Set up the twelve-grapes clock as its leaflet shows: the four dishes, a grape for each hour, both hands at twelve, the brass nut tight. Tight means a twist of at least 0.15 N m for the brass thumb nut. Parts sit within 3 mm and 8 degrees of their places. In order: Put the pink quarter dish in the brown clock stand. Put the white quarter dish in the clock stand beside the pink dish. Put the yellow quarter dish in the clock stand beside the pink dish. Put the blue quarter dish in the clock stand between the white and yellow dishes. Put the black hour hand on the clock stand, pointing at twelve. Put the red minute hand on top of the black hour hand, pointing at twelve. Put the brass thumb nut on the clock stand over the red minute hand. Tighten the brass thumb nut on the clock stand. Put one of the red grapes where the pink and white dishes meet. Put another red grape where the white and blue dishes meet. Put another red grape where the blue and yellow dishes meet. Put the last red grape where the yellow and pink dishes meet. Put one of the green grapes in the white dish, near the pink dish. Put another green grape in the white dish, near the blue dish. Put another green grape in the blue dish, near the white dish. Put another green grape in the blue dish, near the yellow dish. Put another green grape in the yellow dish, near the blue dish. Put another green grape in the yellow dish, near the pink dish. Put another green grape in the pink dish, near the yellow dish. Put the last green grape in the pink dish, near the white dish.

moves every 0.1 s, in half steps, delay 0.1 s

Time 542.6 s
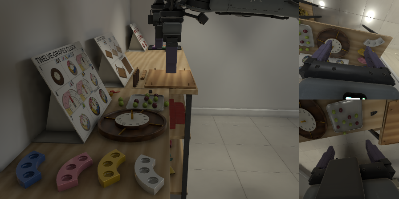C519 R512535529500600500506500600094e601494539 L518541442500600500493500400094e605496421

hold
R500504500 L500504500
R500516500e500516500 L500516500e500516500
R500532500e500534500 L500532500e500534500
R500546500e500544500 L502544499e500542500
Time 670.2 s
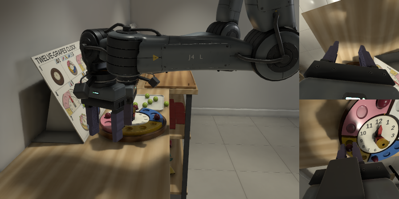C519 R484586445500600500507500600021e565521484 L476572394500600500412500547059e561519379

R498524501
R499518498
R500510500
hold
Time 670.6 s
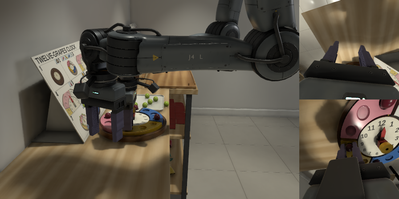C519 R484591445500600500507500600021e565521484 L476572394500600500412500547059e561519379

hold
hold
R499500498500500500513
hold
R500500500
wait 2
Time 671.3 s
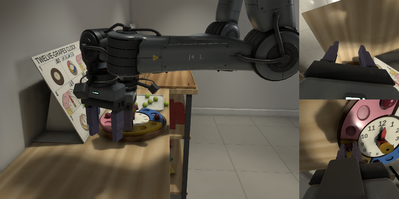C519 R484591445500600500507500600021e565521484 L476572394500600500412500547059e561519379

hold
R500494500
R500470503
R501446510
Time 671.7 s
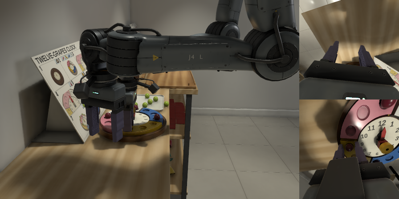C519 R484591445500600500507500600034e565521484 L476572394500600500412500547059e561519379

R501440541
R503446577
R502468604
R503490614
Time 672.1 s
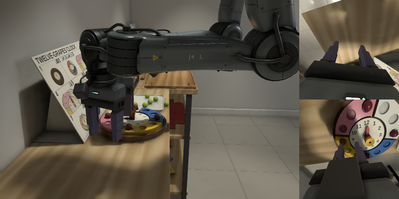C519 R485578454500600500506500600034e569522487 L476572394500600500412500547059e561519379

R503500616
R504500618
R501500618
R503502616
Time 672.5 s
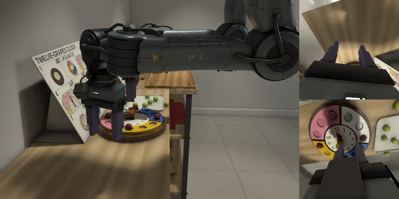C519 R485577479500600500506500600034e575522490 L476572394500600500412500547059e561519379

R501504615
R503512611
R502532588
R501552557
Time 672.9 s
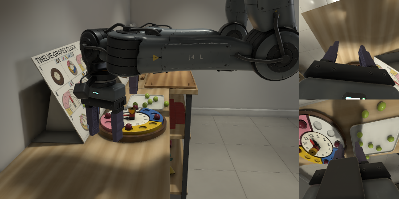C519 R486578505500600499506501600034e575522490 L476572394500600500412500547059e561519379

R501548526
R499532508
R498516501
hold
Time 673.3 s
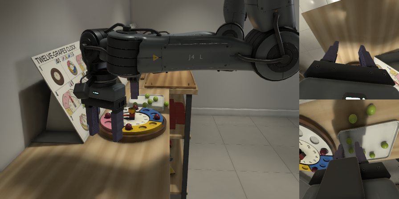C519 R486588513500600500506500600034e573522491 L476572394500600500412500547059e561519379

hold
hold
R500522500
R500542500
R502540499
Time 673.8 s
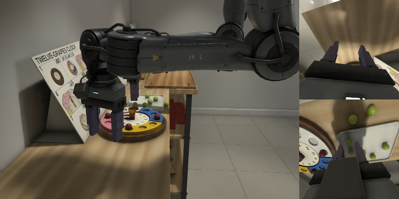C519 R486590513500600500507500600034e573522492 L476572394500600500412500547059e561519379

R502528499
R501514502
hold
R500500500
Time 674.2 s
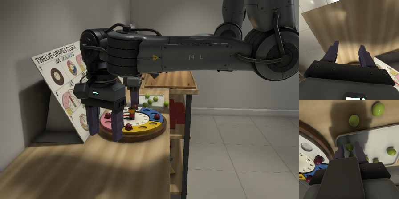C519 R486597513500600500507500600034e572522493 L476572394500600500412500547059e561519379

hold
hold
hold
R500500500500500500485
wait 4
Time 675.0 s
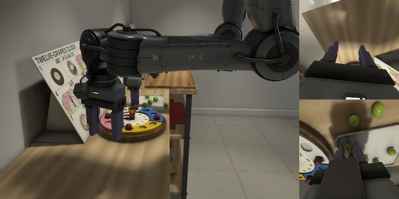C519 R486597513500600500507500600025e572522493 L476572394500600500412500547059e561519379

hold
R500492500
R500480500
R496462493
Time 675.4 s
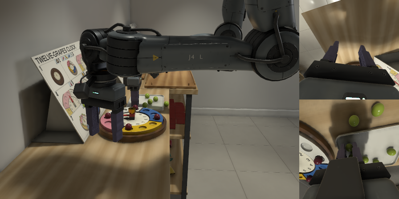C519 R486596513500600500507500600021e572522493 L476572394500600500412500547059e561519379

R486442478
R472442453
R457464426
R450484408
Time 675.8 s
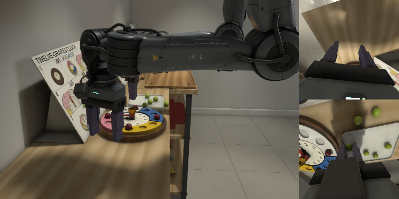C519 R483586507500600500507500600021e572522491 L476572394500600500412500547059e561519379

R446494404
R450500411
R459506425
R472508445
